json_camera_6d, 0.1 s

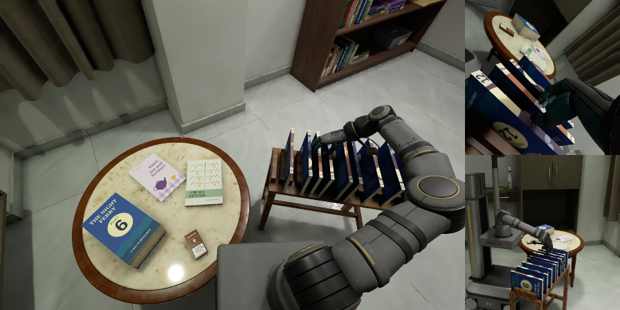R 316 -7 793, -10 58 81, -98 -20 2, 19, tips 13 24 105, 20 55 106, 6 55 106. Base. Camera 1235, 0 -60 -80
{"arm": {"position": [0.316, -0.007, 0.793], "rotation": [-0.169, 0.791, -0.588, -0.980, -0.196, 0.018], "gripper": 0.019, "thumb": [0.013, 0.024, 0.105], "index": [0.020, 0.055, 0.106], "middle": [0.006, 0.055, 0.106]}, "base": [0.000, 0.000, 0.000]}

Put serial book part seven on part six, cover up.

{"arm": {"position": [0.316, -0.004, 0.798], "rotation": [-0.169, 0.791, -0.588, -0.981, -0.195, 0.018], "gripper": 0.018, "thumb": [0.013, 0.024, 0.105], "index": [0.019, 0.055, 0.105], "middle": [0.005, 0.054, 0.105]}, "base": [0.000, 0.000, -0.001]}
